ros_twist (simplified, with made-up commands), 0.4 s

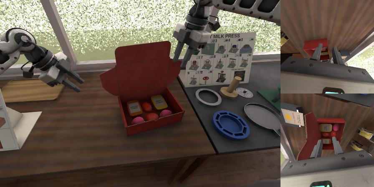R 494 -292 266, 2 16 -99, -97 -25 -6, 34. L 553 105 191, 5 -46 -89, 94 -28 20, 34. Base. Head -16 44. Camera 119 -23 510, 69 -20 -69, -28 -96 0

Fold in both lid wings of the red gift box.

right_twist: {linear: {x: 0.146, y: -0.103, z: 0.077}, angular: {x: 0.06, y: 0.13, z: -0.46}}
right_gripper: {position: 0.034}
left_twist: {linear: {x: 0.013, y: -0.089, z: 0.040}, angular: {x: -0.25, y: 0.36, z: 0.50}}
left_gripper: {position: 0.034}
cmd_vel: {linear: {x: 0.000, y: 0.000}, angular: {z: 0.000}}
head: {pan: 0.00, tilt: 0.00}
